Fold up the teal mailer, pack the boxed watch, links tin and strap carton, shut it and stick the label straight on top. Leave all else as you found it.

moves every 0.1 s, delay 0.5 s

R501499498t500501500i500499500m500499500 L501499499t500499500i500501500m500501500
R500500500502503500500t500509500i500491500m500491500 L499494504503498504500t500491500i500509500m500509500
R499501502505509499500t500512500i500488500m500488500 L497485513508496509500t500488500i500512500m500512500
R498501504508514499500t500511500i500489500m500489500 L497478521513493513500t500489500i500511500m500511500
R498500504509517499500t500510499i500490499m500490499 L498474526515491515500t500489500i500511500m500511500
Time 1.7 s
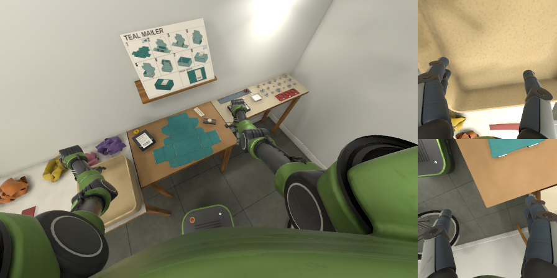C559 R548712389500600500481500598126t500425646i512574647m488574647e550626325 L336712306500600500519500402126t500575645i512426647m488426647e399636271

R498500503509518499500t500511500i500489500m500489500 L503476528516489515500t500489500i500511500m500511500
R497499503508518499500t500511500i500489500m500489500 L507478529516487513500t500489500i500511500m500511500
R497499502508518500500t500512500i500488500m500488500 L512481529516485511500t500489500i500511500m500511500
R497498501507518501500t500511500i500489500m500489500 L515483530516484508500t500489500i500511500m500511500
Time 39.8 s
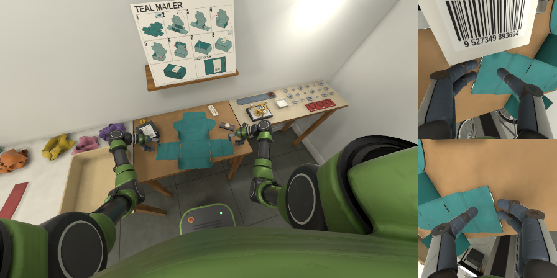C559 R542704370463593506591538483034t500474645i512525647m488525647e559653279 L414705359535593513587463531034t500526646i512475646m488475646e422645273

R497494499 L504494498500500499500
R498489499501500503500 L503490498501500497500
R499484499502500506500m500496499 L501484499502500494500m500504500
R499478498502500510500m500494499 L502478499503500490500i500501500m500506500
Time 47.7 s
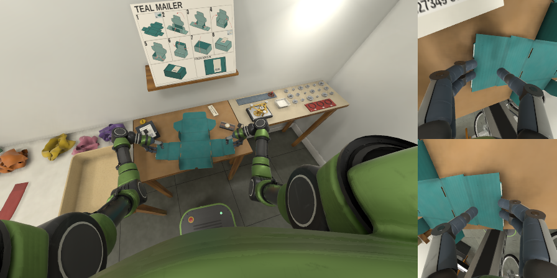C559 R538702365465594499594535502036t500474645i512527647m488528647e558653281 L419702355535594506592465514036t500526646i512474647m488472647e424646273

R488467498500500510500 L514467499501500491500i500503499m500512497
R481462498i500501500 L520462500501500495500i500498500
R476460497i500503501m500501500 L525461501i500497501m500500501
R470460497i500504501m500507502 L531460501m500493502
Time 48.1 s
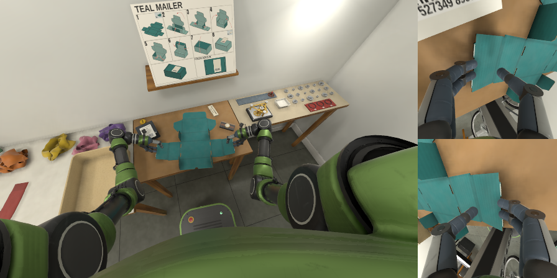C559 R538699365453588499588547502035t500474645i512526647m488527647e559652282 L419699355546588507587453514035t500526646i512475647m488472647e421644275

R464461496m500509502 L537461502m500491503
R457465495 L544465502i500499500m500494501
R455470495500500500500 L546469503500500500500
R470474496500500497500 L530474501499500503500m500498500
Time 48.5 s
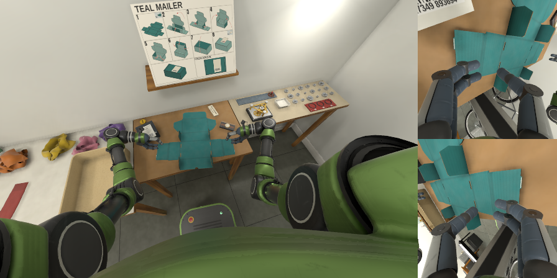C559 R535689364442581499581558501027t500474645i512521646m488516644e560653281 L423689355557582509581442513028t500526646i512478646m488484644e421644274

R489475498500501492500 L511475500499500508500m500499500
R502473501500503487500 L498475500498497513500
R505473503500505484500 L495474502497495515500
R503480502500505488500 L497480501498495512500
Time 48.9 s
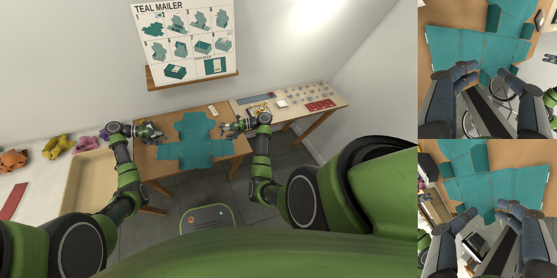C559 R521675363442581499581558501033t500474645i512525647m488524646e556653279 L437675356558581509580442512033t500526646i512476647m488476647e428648271

hold
R501496499 L499496499
hold
hold
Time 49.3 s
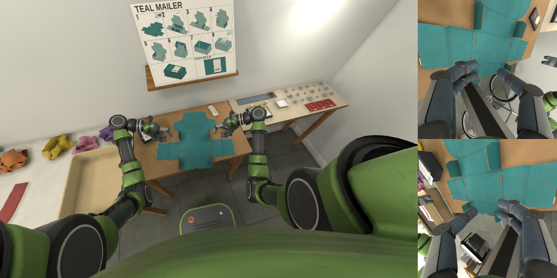C559 R517666363450587500587550499033t500474645i512525647m488525646e555653281 L441666357549587508586450515033t500526646i512475647m488475647e430648272

hold
R513515500500499497500 L488516498499501503500
R525532501500498494500 L476532497499501506500
R535545501500498492500 L466545496499502508500
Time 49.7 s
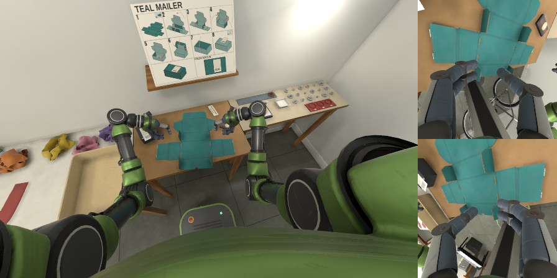C559 R517662364458591502590543496033t500474645i512525647m488525646e554653282 L440663357541591509589458519033t500526646i512475647m488475647e430647272

R537549501500498491500 L464548495499502508500
R538550501500498491500 L463549495498502509500
R538550501500498491500 L463550494498502509500
R537550501500498491500 L464550495499502509500
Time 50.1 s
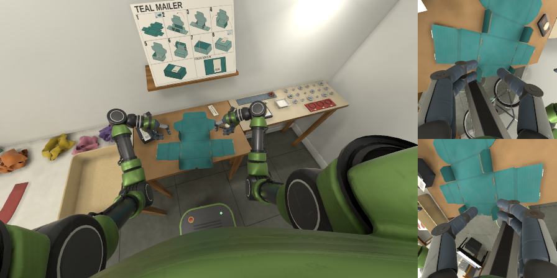C559 R521667364460592501592540497033t500474645i512525647m488525646e555653282 L437667357539592508590460518033t500526646i512475647m488475647e430647272

R534550500500498492500 L467550495499502508500
R524551500500498494500 L477551496499502506500
R512549499500499496500 L488549497499501504500
R500538499 L500537499
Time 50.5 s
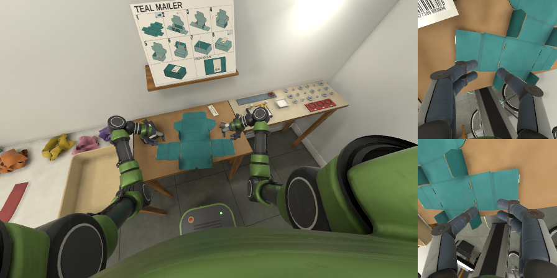C559 R532682365468595500595532499033t500474645i512525647m488525646e556653281 L425682356531595506593468517033t500526646i512475647m488475647e428647272

R494524498 L506523499
L507510499501500501500
R497503498
hold
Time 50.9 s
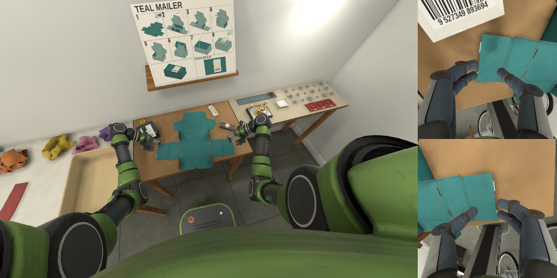C559 R543699365476597499597524501033t500474645i512525647m488525646e558653281 L415700355524597503596476515033t500526646i512475647m488475647e425646273

R499501499
R499501499500500500500
hold
R497501499 L503501499i500499501
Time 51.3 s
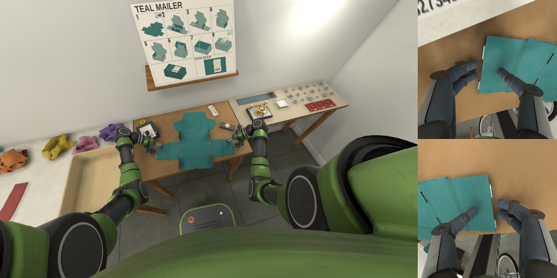C559 R542707365477597499597523501034t500474645i512525647m488525646e557653280 L416707355522597503596478515033t500526646i512475646m488475646e425646274

R494501499 L506501500
R492501499 L509501500
R492501499 L509501500
R494500499500500504500 L507500499500500496500m500500501
R497498498500500509500 L503499499501500490500
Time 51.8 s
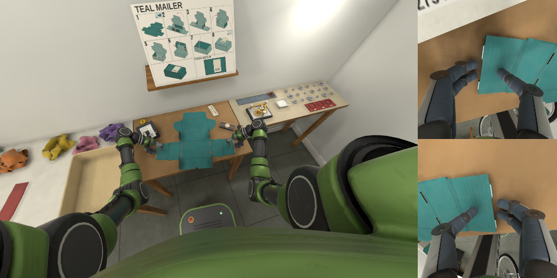C559 R541708365478598500598522501034t500474645i512525646m488525646e557653280 L416708355522598504596478515033t500526646i512475646m488475646e426646274

R500495498499500515500i500499500 L501496499502500485500
R501492499499500518500 L500493498502500482500i500501500m500502500
R502487499499500519500i500498500m500497500 L500489498503500482500i500502499m500503500
R501483499500500518500 L500485498503500482500m500504499
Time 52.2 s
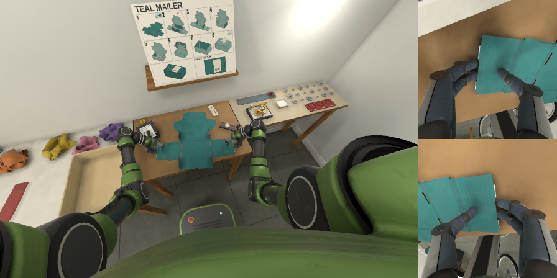C559 R540707365478598500598522501034t500474645i512526646m488525646e557653280 L418707355521598504596478515034t500526646i512474647m488475646e426646273

R500479498500500517500i500497500m500495500 L500480499503500483500i500503499m500506499
R498476498500500516500i500496500m500494500 L502477498502500484500i500504499
R495472498500500513500 L506472499502500487500m500507499
R490468498500500509500i500496499m500494499 L511467500501500491500i500504499
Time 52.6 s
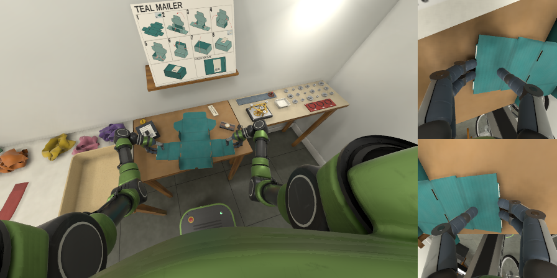C559 R539706365463593499593537501036t500474645i512527647m488528647e559653281 L418706355536593505592463514037t500526646i512473648m488471648e423645275

R484464498m500494499 L516464500501500495500m500507499
R478461497 L522461500m500506499
R479467497 L522467500m500505499
R485479497 L516479500i500499501
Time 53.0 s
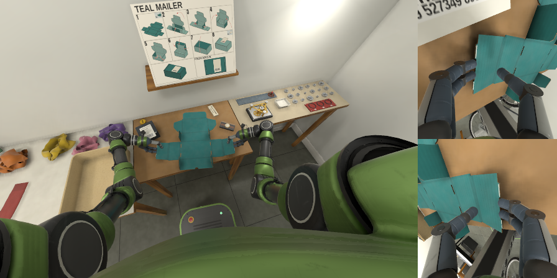C559 R539700365448585499585552501036t500474645i512526647m488528647e560652282 L418700355551586508585448513036t500526646i512473647m488472647e419643276

Ri500501500m500496499
Li500498501
Ri500502500m500497499 L501499499500500499500i500499500m500502499
R500499499
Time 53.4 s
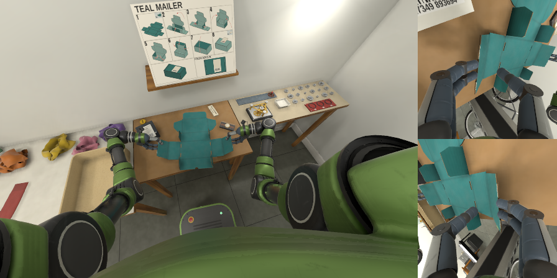C559 R535689364442582499582558501033t500474645i512524647m488525647e560653281 L423689355557582509581442513033t500526646i512477646m488476647e421644274

R498497499500500501500m500498500 L502497499m500501500
R489488498m500499500 L512488500m500499500
R477478496 L524478501
R467474495m500499500 L535474501
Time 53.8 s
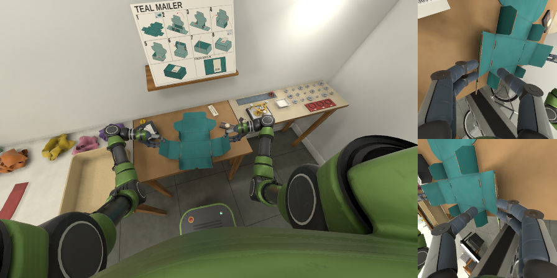C559 R531684364442581499581558501032t500474645i512524646m488523646e559653280 L426684355557581509580442512032t500526646i512476647m488477646e423645273

R461475495 L540474502
R459480495 L542479502m500500501
R461482496500500500500m500500499 L540482502500500500500
R475479497500500497500m500501500 L525479501500500503500
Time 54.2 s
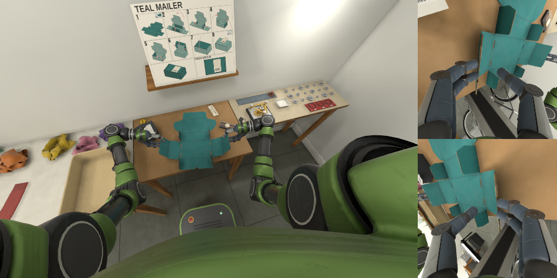C559 R529681364441581499581559501033t500474645i512525646m488524646e558653280 L428682356558581509580441513033t500526646i512475647m488476646e425646272

R492474499501501493500 L508473500499500507500
R505470501501503487500 L495469500498497512500
R507472502500505484500 L491471504498495516500
R487481500501506486500 L499480521499495514500
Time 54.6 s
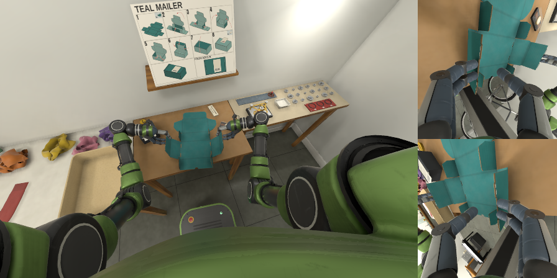C559 R516673363442581499581558501033t500474645i512525646m488523646e555654279 L442674357558581509580442513033t500526646i512475647m488476646e430648270

R464495497502504490500 L511489538501497511500
R452517495506504489500 L522501545504500512500
R453538495509504486500m500501500 L529511541507501516500
R458552494512505484500 L527522536509502520500
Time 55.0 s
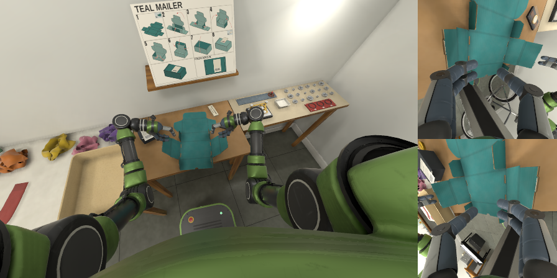C559 R513665363450587500587550500033t500474645i512525646m488525646e554653281 L445665357549587508585450515034t500526646i512475647m488475647e431648272

R461558493513505483500 L521530532510502522500m500499500
R463560493513505482500 L510541529509503522500
R466561494513504483500 L500551524508503520500
R474562497510503487500 L492558515506503517500
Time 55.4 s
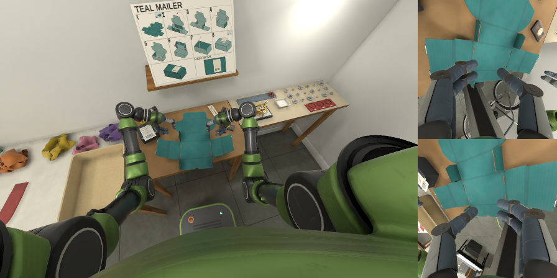C559 R505664363462592504592538496033t500474645i512525646m488524646e551653280 L447662367537592510591461517034t500526646i512475647m488475647e432644279

R484560497507502492500 L489557507504503513500
R493543498 L491541501
R499523498
L499506498501500501500
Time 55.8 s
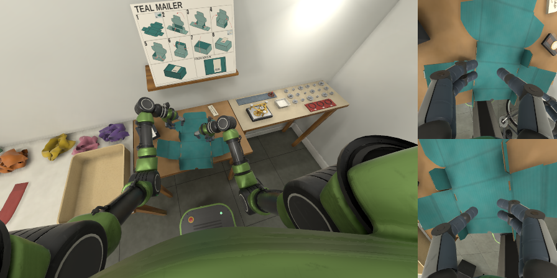C559 R490685361484597521598517494034t500474645i512525646m488525646e547655270 L454674381512597520598486511034t500526646i512475647m488475647e439642284

hold
R500500499
hold
hold
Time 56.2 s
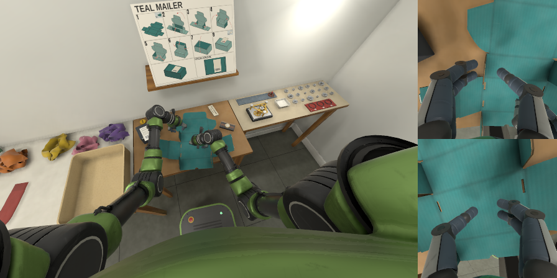C559 R485702360494596528599508493034t500474645i512525646m488525646e547655268 L451690384499597523600499508034t500526646i512475647m488475647e441643283

R500505499 L500504499t500495500i500504500m500505500
R501511498 L501510498i500505500m500506500
R501513498 L501515498t500495500i500505500m500506500
R501510498 L501516498t500495500i500505500m500506500
R500507499m500500501 L501513499t500495500i500505500m500506500
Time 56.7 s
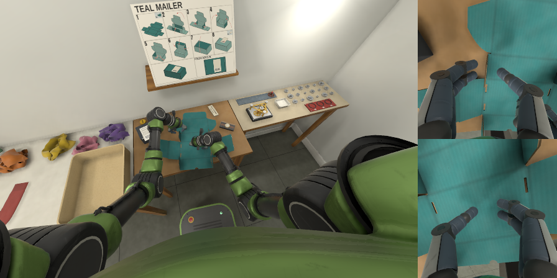C559 R485704361494596528599508493034t500474645i512525646m488525646e547655268 L450692384498597524600500508034t500526646i512475647m488475647e441643283

L501511499t500495500i500505500m500506500
L501506500t500495500i500505500m500506500
L501503500t500495500i500505500m500506500
Rm500501503 L501501500t500495500i500505500m500506500
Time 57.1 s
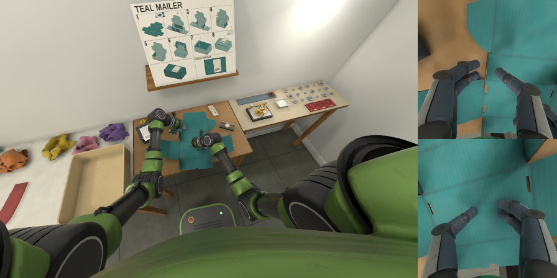C559 R485707361494596529599508493034t500474645i512525646m488525646e547655268 L450696384498597524600500508024t500521646i512480647m488480647e441643283

Lt500495500i500505500m500506500
Lt500495500i500505500m500507500
Rm500501503 Lt500495500i500506500m500505499
Lt500499500i500506500m500501499
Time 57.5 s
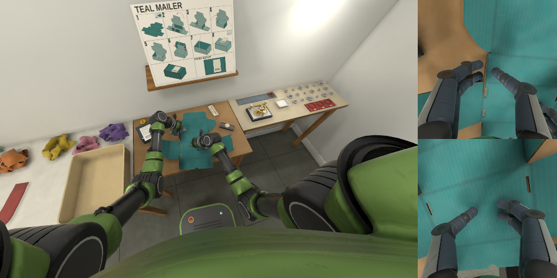C559 R485707361495596528599508493033t500474645i512525646m488525645e547655268 L450699384498597524600500508013t500516646i512485647m488486647e441643283

Rm500501503 Lt500495497i500503498m500506497
Lt500490495i500505497m500510496
L500499499501500500500t500486493i500508495m500512495
Rm500502503 L501496494505500501500m500512495
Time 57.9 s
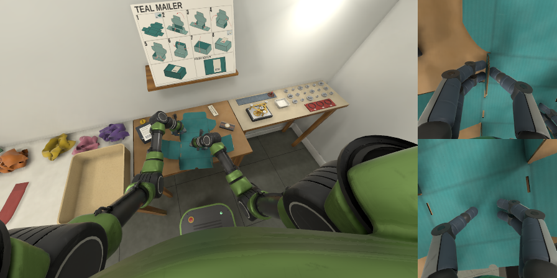C559 R485707361495596528599507493034t500474645i512525646m488525646e546655269 L451699384498597524600500508001t500510646i512491647m488492648e441643283

L501492487510500501500
L502490482513500501500
L502491478514500501500
L502493477514500501500
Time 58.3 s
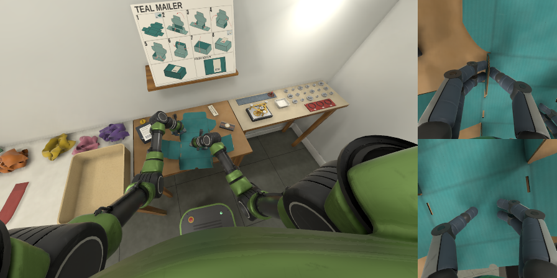C559 R485707361495596528599507493033t500474645i512525646m488525646e546655269 L451699384498597524600500508000t500509645i512493646m488493647e441643283

L503494476515500501500
Rm500504503 L503496476515500501500
Rm500505503 L504499476515500501500
Rm500506503 L504501476514500501500
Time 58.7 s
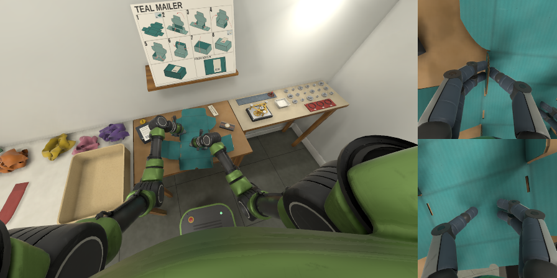C559 R484707361495596528599507493033t500474645i512525646m488524646e547655269 L451697380497594535600500508000t500508645i512493646m488493647e442647275

Rm500507503 L505504476514500501500
L505507477514501501500
Rm500507503 L504511478514501501500
L504515478514501500500
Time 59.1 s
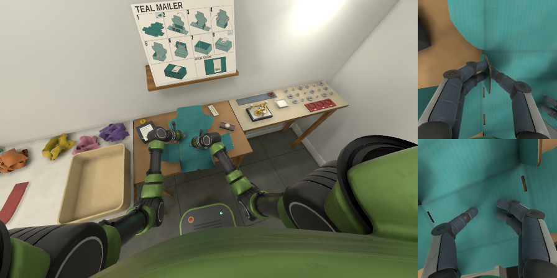C559 R485707361495596528599507493032t500474645i512525646m488522646e547655269 L451696373495586550600500508000t500508645i512492646m488493648e443653260

L503520478513501500500
R501507500 L503523482
R501504499m500507503 L502520489503500500500
R502486496501499501500 L501516495
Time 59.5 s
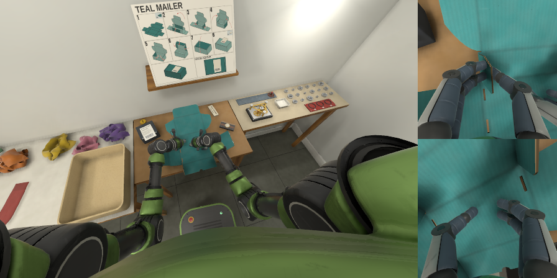C559 R484707361495596528599507493033t500474645i512525646m488524646e547655269 L452696367494574567600501509000t500509646i512491646m488493647e444656242

R504466491502499501500 L501514496
R511452485508498500500m500504501
R519450478514497498500m500497498
R525459474519496497500m500495498
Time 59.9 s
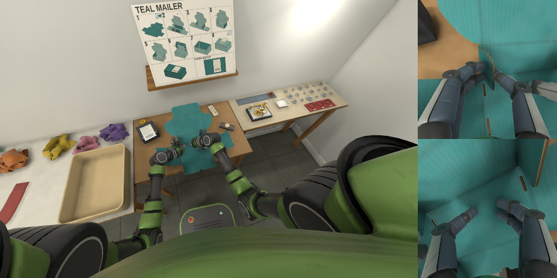C558 R484707362495596528599508493033t500474645i512525646m488524647e546655270 L452699362493565576600500509000t500509646i512491646m488494647e445656233

R528468472521496497500m500496498
R529479472522496497500
R529487472522495497500
R528497471522495497500
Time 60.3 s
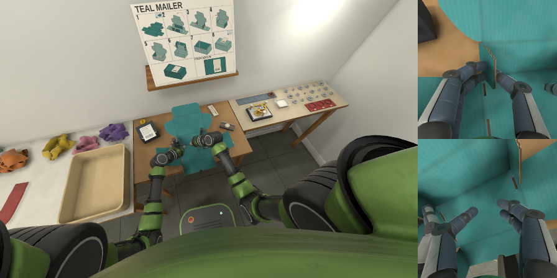C559 R487696358494594533600508495036t500474645i512525646m488530649e548656265 L452700362493565576600500509000t500509646i512492646m488494646e445656232

R525506470521495497500
R520518467518497498500
R514526467514498498500
R508522475
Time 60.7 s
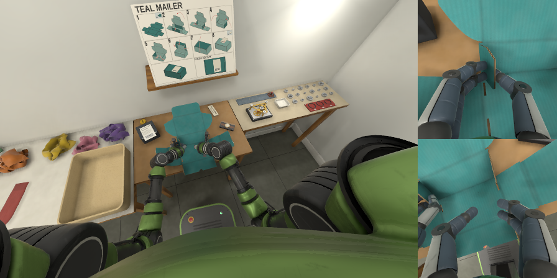C559 R497685348495582557600505502034t500474645i512525646m488525647e561655244 L452700362493565576600500509000t500509646i512492646m488494646e445656232

R503513487504499499500
hold
hold
R500501500
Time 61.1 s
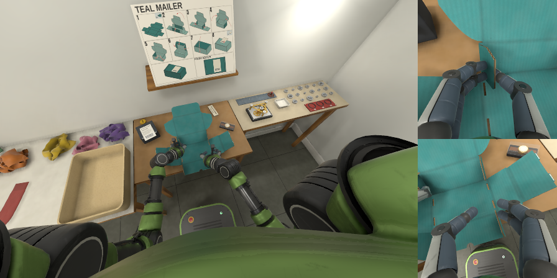C559 R504688339494569572600501507034t500474645i512525646m488525647e570651230 L452700362493565576600500509000t500509646i512492646m488494646e445656232

hold
hold
L500504499t500493497i500505498m500506498
L498498501497501499500t500501500i500501500m500501500
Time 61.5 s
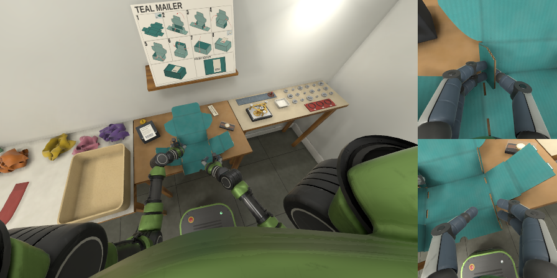C559 R505692335494565576600500508034t500474645i512525646m488525647e577647225 L452700362493565576600500509000t500509646i512492646m488494647e445656232

L498496502491500498500t500502500i500498500m500498500
L498495504485498497500t500502500i500497500m500497500
L498494505481496497500t500503500i500496500m500496500
L498494505480496497500t500507500i500492501m500490500
L498495504479496496500t500514500i500485501m500484500
L498495504479495496500
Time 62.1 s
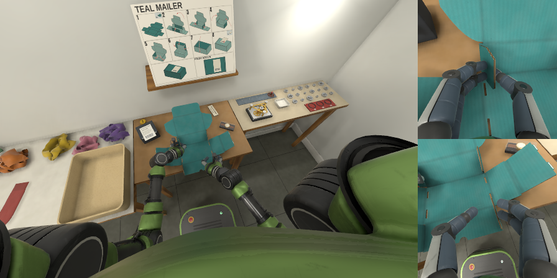C559 R505692334494565576600500508034t500474645i512525646m488525647e577647224 L452700362494567574600500509002t500512646i512491646m488493647e445656233

L498495505479495496500i500492500
L498495505479495497500
L498495505478496496500
L498495505478496496500
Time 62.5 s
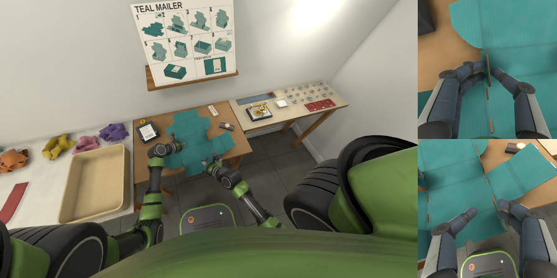C559 R505692334494565576600500508034t500474645i512525646m488525647e577647224 L451698363494580559599498513013t500516646i512486646m488487647e444656240

L497495505479496496500
L497495505479496497500
L497495505479495497500
L498495504480495497500
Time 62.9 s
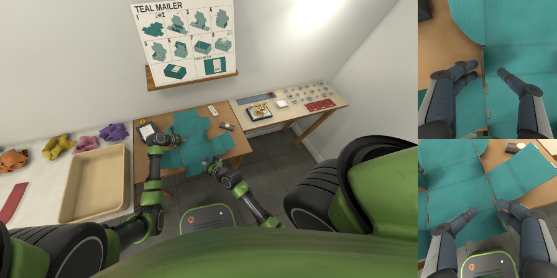C559 R505692334494565576600500508034t500474645i512525646m488525647e577647224 L451697364495593537598498519034t500526646i512475647m488475647e443655253

L499496503486497497500
L499498501
hold
hold
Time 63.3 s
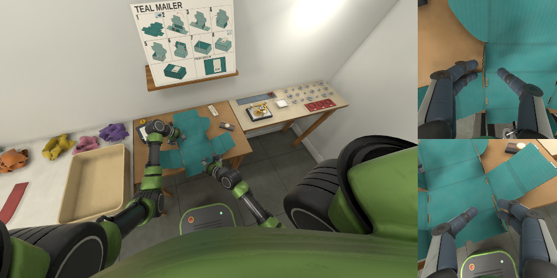C559 R505692334494565576600500508034t500474645i512525646m488525647e577647224 L450696365498599512597499524034t500526646i512475647m488475647e442651267

hold
hold
L499501500496498499500t500494500i500505500m500505500
L498503500493497498500
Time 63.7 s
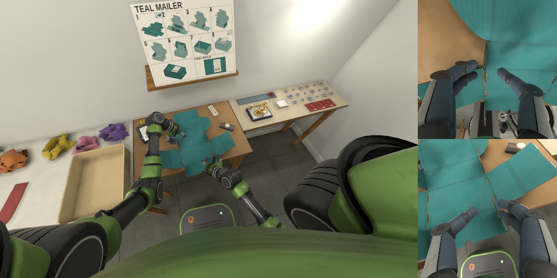C559 R505692334494565576600500508034t500474645i512525646m488525647e577647224 L450695366501600497596500528034t500526646i512475647m488475647e441646277

L497504501490496497500t500494500i500505500m500505500
L498505500490496497500t500493500i500505500m500506500
L499503500493497498500t500494500i500505500m500505500
L501502500496499499500t500494500i500505500m500506500
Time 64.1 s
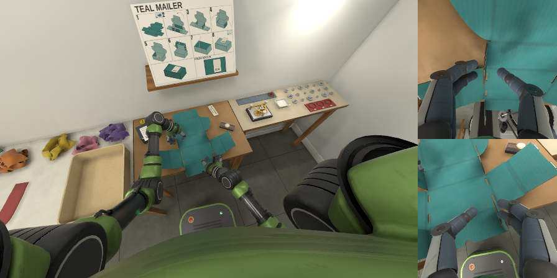C559 R505692334494565576600500508034t500474645i512525646m488525647e577647224 L449696366501600496596500528032t500525646i512476647m488476647e440646278

L502500500t500494500i500505500m500506500
Lt500494500i500505500m500506500
Lt500494500i500505500m500506500
Lt500493500i500505500m500506500
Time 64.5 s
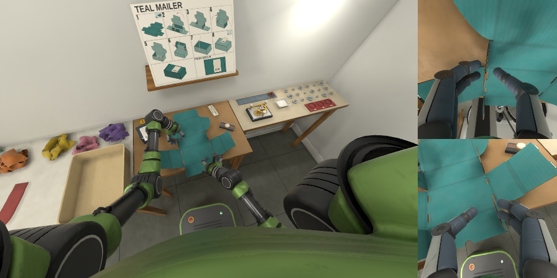C559 R505692334494565576600500508034t500474645i512525646m488525647e577647224 L449697366505599485595500532017t500517646i512482647m488483647e439643283

Li500505500m500506500
Lt500498499i500505500m500501499
Lt500493496i500504498m500506497
Lt500482490i500512494m500514493
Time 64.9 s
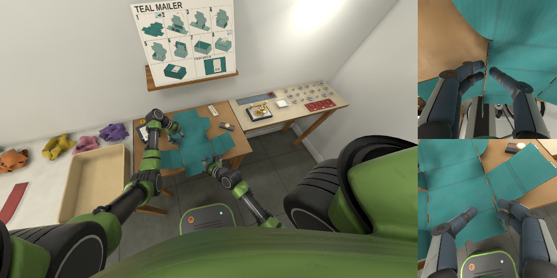C559 R505692334494565576600500508034t500474645i512525646m488525647e577647224 L449697367505598483595500532006t500511646i512487647m488488647e439642284

Lt500473483i500519489m500521489
L500499498501500500500t500471481i500522488m500524487
L501497495507500502500t500472483m500524488
L502494492513500504500t500473483
L503493491518501506500
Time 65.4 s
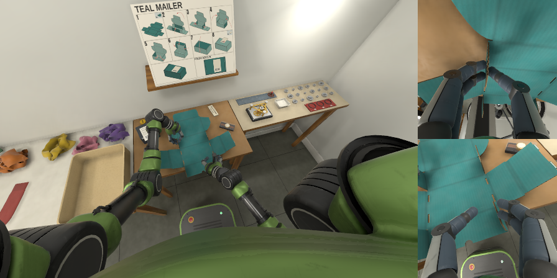C559 R505692334494565576600500508034t500474645i512525646m488525647e577647224 L449697367505598484595500532000t500508646i512491647m488491647e439642284

L502493491520502507500
L502494493521503507500
L500496494521503506500
R499500501500499500500 L500498495521503506500
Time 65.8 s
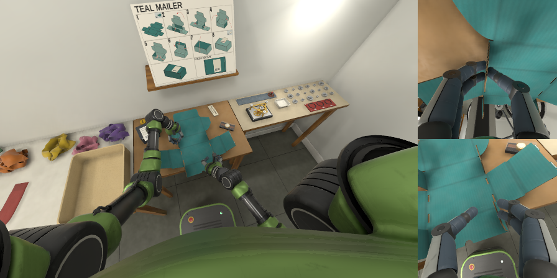C559 R505692334494565576600500508034t500474645i512525646m488525647e577647224 L449697366504599487595500532000t500505645i512492646m488492647e440645279

R499499501500498500500 L499500496521503506500
R498499502 L499501496521504506500
R498499502500497501500 L498501496521504505500
R498500502 L498502496521504505500
